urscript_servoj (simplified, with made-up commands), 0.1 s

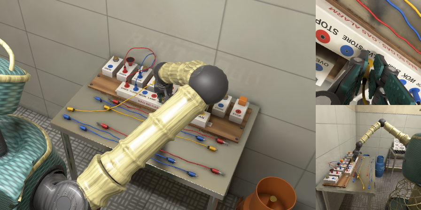R joints 126 27 34 103 -76 -36 39, 815 -142 947, 31 12 -94, -37 93 0, 12. Torso joints 650. Base. Camera -318 -665 2198, 62 30 -72, 47 -88 4
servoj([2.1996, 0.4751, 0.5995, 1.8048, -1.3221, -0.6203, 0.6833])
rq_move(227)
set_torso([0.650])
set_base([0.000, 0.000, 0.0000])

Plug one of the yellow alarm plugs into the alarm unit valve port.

servoj([2.1999, 0.4739, 0.5978, 1.8059, -1.3247, -0.6186, 0.6870])
rq_move(255)
set_base([0.000, 0.000, 0.0007])
